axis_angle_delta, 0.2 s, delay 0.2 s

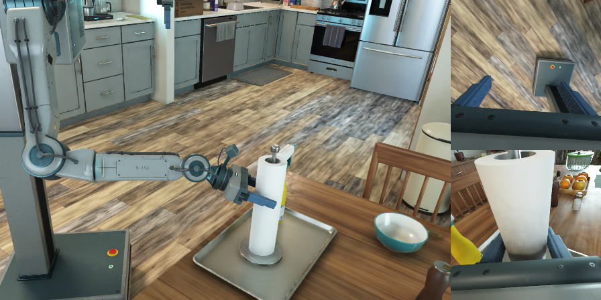R 677 -574 187, 92 -23 -31, -24 -97 0, 60. L 450 378 470, 0 0 -100, 0 -100 0, 110. Camera 379 -1378 728, 18 88 -44, 98 -17 6

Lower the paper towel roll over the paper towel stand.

right position: 0.0 0.0 0.0; rotation: -0.27 0.76 -0.59 0.1; gripper: 10.0
left position: 0.0 0.0 0.0; rotation: -0.43 -0.90 0.01 0.1
